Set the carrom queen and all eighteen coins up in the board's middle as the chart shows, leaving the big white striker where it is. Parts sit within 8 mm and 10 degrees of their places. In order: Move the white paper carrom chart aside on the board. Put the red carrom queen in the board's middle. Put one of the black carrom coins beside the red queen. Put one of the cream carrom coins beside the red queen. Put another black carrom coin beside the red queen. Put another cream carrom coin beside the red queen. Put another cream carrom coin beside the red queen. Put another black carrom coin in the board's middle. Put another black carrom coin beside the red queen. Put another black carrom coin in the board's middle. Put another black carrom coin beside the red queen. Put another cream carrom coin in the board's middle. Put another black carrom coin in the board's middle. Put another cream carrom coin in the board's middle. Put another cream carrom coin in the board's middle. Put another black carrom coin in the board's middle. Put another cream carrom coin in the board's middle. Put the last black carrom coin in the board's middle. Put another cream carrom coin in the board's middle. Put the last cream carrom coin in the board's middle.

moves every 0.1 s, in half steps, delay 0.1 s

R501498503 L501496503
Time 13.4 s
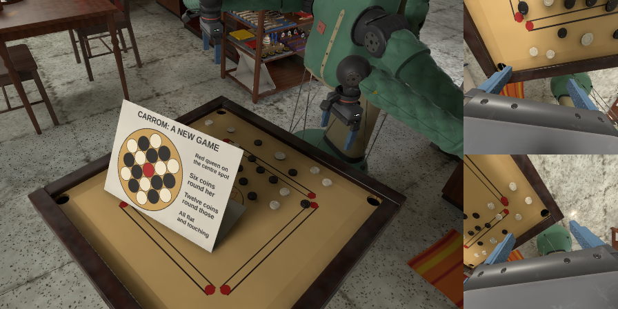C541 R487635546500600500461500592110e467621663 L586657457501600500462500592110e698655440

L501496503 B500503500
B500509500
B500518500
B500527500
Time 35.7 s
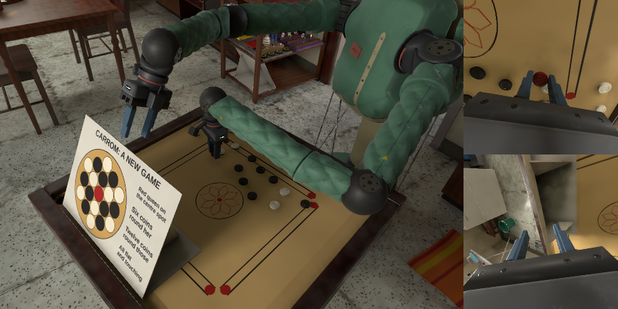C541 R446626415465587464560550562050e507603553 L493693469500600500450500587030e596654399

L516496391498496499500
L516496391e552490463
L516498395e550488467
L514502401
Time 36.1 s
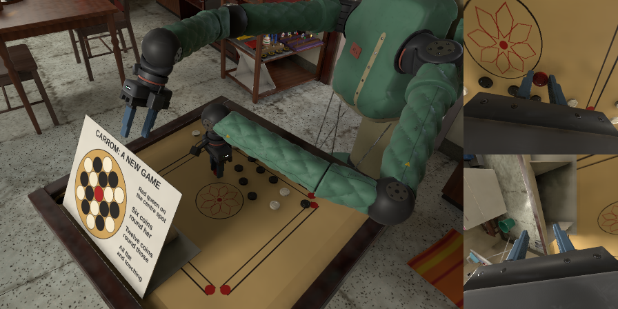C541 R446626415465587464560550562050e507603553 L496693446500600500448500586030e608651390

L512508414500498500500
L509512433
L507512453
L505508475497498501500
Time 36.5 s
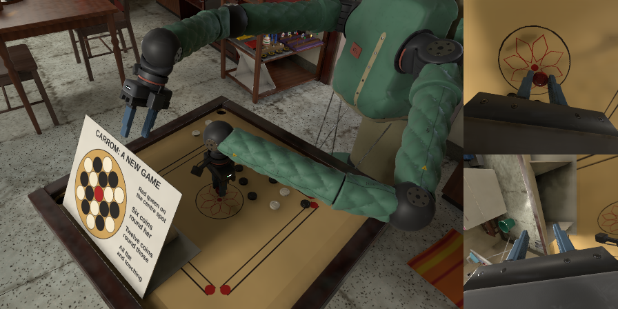C541 R446626415465587464560550562050e507603553 L498696432500600500448500585030e615651387

L504502489
L501498498
hold
hold
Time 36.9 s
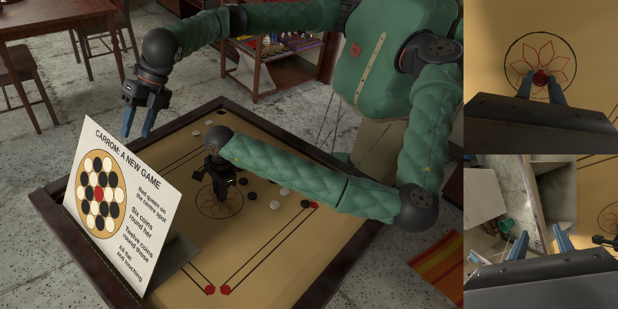C541 R446626415465587464560550562050e507603553 L498697430500600499447501585030e616651386

hold
L498504499
L495512497
L497514498
L499510502
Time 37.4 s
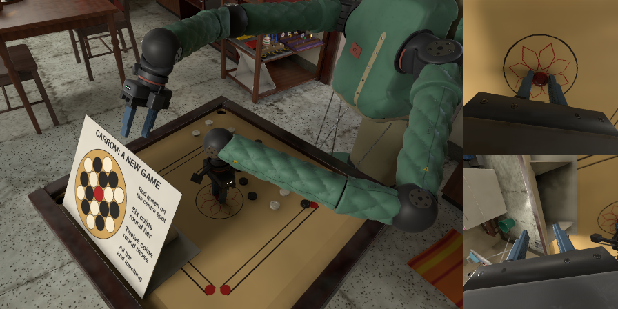C541 R446626415465587464560550562050e507603553 L497699429500600499447501585030e616652387

L501504503
L501502503500500500515
L502498501500500500512
hold
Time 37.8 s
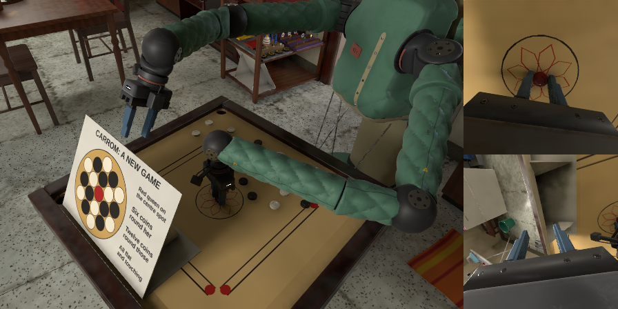C541 R446626415465587464560550562050e507603553 L497700429500600499447501585042e616652387

hold
R504498505500500500492 L501494503
R510504515501500498500 L501484503
R517514531504500498500 L502472504
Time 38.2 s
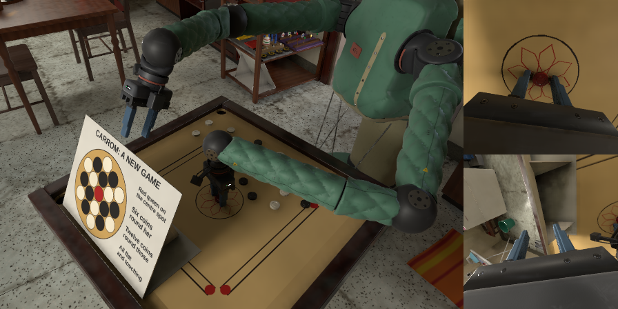C541 R447627416466587464560549562047e506603554 L497700429500600499447500585042e616652387

R527528553505500496500 L511468513500498500500
R538538569506500494500 L524470526e502492497
R547546581508500491500 L543476542500496500500
R552552589509500489500 L558480555500494500500
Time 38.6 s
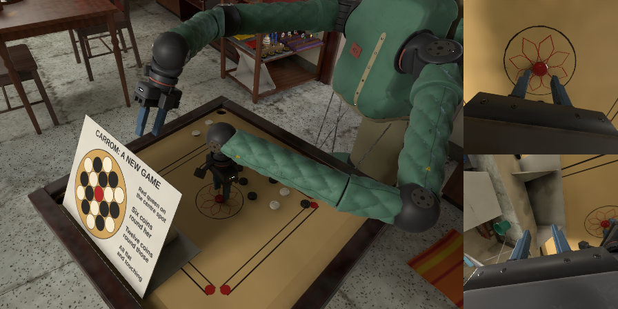C541 R454634428469589468562545564042e499608568 L502694434500600499445500584042e618650385

R554556593509500489500 L571488568500494500500
R554556597511500490500 L578494576500494500500
R555554595511500490500 L580498577501494498500
R555556595512500488500 L582500581501494498500e518514497
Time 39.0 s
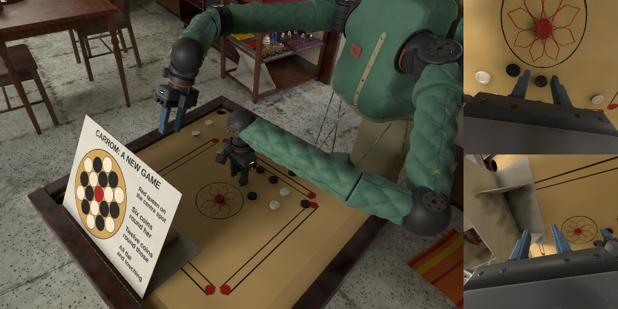C541 R465646447474593474565537567042e493615586 L517693448500600499442500581042e624652383

R555556595512500488500 L575502573501494498500e515512498
R556554594509500489500 L565508562501494498500e512516500
R555552595509500489500 L550514548501494498500e508520502
R553552594512500488500 L534512537
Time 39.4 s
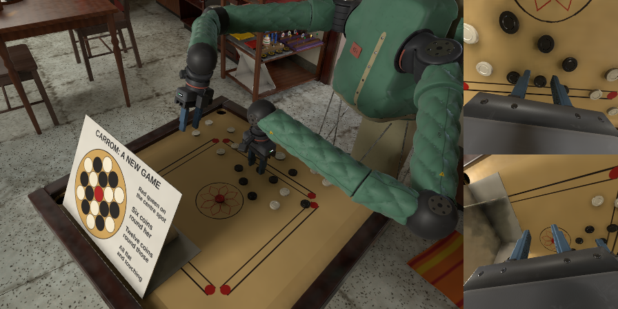C541 R476658467481596480567528569042e490622603 L530695461500600499438500579042e627654383

R553552594512500488500 L520508521500498500500
R555556595511500490500 L512506512
R555554595511500490500
R557554596511500490500 L502498504
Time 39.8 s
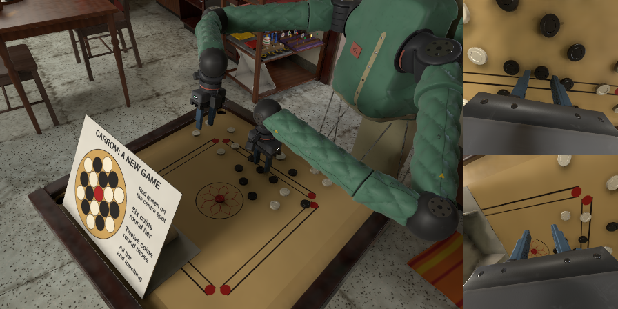C541 R486669485487598487569518570042e490628618 L533697464500600499438500578042e628656383

R555556595510500487500
R554556593510500487500
R553558594511500490500
R553560592511500490500
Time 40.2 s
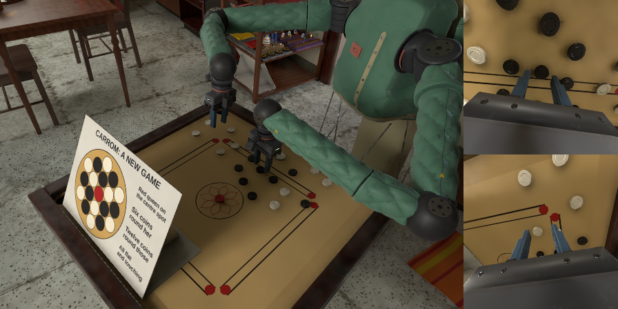C541 R497681504494600494569508571042e492634633 L533697464500600500438500578042e628656383

R547558581511500490500
R541556568508500491500
R529546550
R517536531502500497500
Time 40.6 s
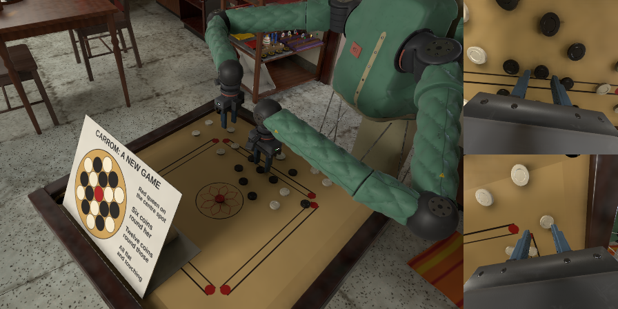C541 R505693518499600499570501572042e494640644 L533697464500600499438500578042e628656383

R510522515
R505512508
hold
hold
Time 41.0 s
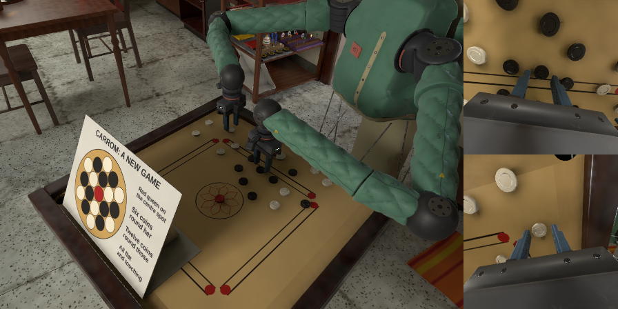C541 R506697520500600500570500572042e495642646 L533697464500600499438500578042e628656383

hold
L499506502
L498516499
R500498500 L498516499
L500510500
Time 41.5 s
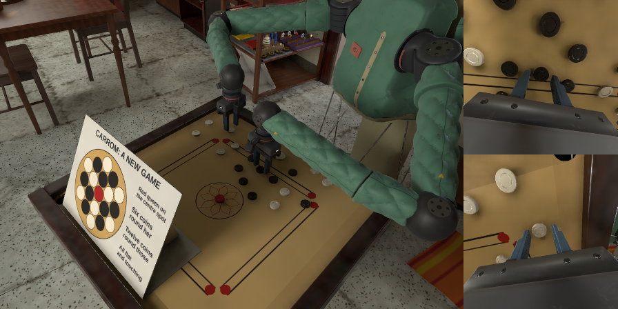C541 R506697520500600500570500572042e495642646 L533700463500600499438500578042e628657383

hold
hold
L499496502500498500481
hold
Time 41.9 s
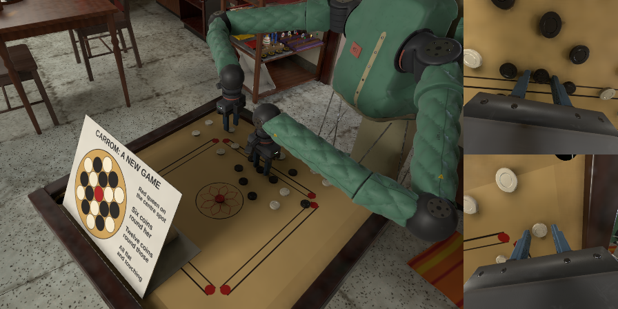C541 R506697520500600500570500572042e495642646 L533700464500600499437500578042e628657383

L502498501500500500500
L502498501
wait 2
L501496503
L501486503
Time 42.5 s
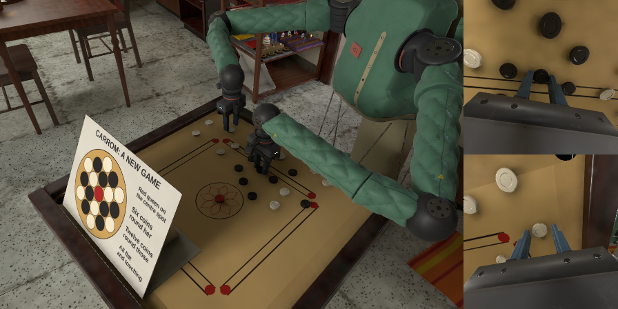C541 R506697520500600500570500572042e495642646 L533700463500600500437500578030e628657383

L500474500
L490468489500498500500
L477470477500496500500
L460476462500494500500
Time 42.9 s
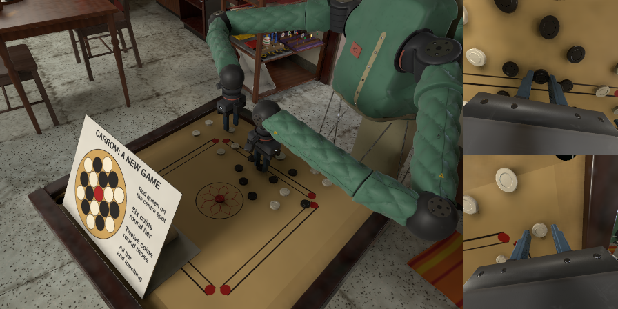C541 R506697520500600500570500572042e495642646 L531696462500600500437500577030e627655383

L445482448500492500500
L431490436500492500500e475490506
L426496428499492502500e475490506
L428502429499494502500e471494510
